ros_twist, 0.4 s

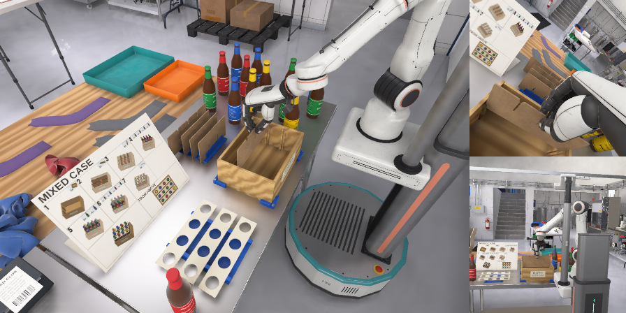R 454 303 194, 8 -1 -100, 100 -1 8, 0, tips 21 57 176, 33 75 177, 9 76 177, -14 60 79, -31 60 72. Base. Camera 137 1034 859, 34 -61 -71, -88 -48 0

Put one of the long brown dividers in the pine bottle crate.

twist: {linear: {x: 0.002, y: 0.000, z: -0.134}, angular: {x: 0.00, y: 0.00, z: 0.00}}
gripper: {position: 0.000}
thumb: {thumb_x: 0.000, thumb_y: 0.000, thumb_z: 0.000}
index: {index_x: 0.000, index_y: 0.000, index_z: 0.000}
middle: {middle_x: 0.000, middle_y: 0.000, middle_z: 0.000}
ring: {ring_x: 0.000, ring_y: 0.000, ring_z: 0.000}
little: {little_x: 0.000, little_y: 0.000, little_z: 0.000}
cmd_vel: {linear: {x: 0.000, y: 0.000}, angular: {z: 0.000}}
